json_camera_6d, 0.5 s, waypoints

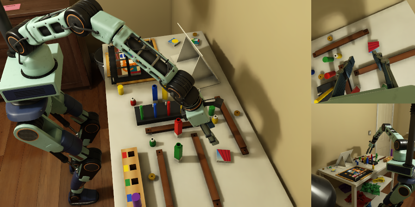R 206 106 1036, 47 58 67, 6 73 -68, 64. Base. Camera 1730, -4 -68 -73
{"arm": {"position": [0.206, 0.106, 1.036], "rotation": [0.881, -0.355, -0.312, 0.056, 0.734, -0.677], "gripper": 0.064}, "base": [0.000, 0.000, 0.000]}

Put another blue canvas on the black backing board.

{"arm": {"position": [0.243, 0.161, 1.029], "rotation": [0.851, -0.287, -0.440, -0.104, 0.729, -0.676], "gripper": 0.064}, "base": [0.000, 0.000, 0.000]}
